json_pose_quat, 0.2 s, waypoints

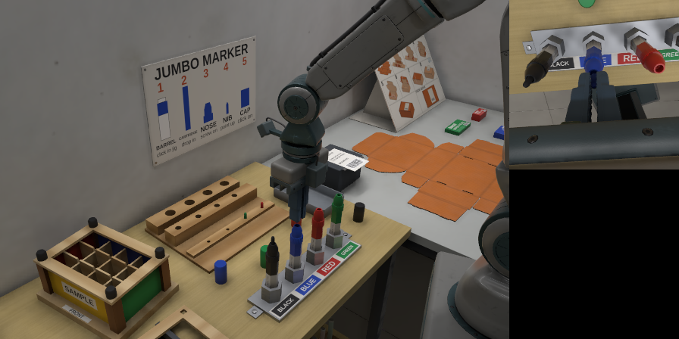R 423 -16 157, 0 0 -100, -30 -95 0, 5. Camera 204 667 652, 36 -79 -49, -91 -41 0
{"arm": {"position": [0.423, -0.016, 0.157], "rotation": [0.001, -0.988, 0.153, 0.002], "gripper": 0.005}}

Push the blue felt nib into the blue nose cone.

{"arm": {"position": [0.422, -0.016, 0.153], "gripper": 0.000}}
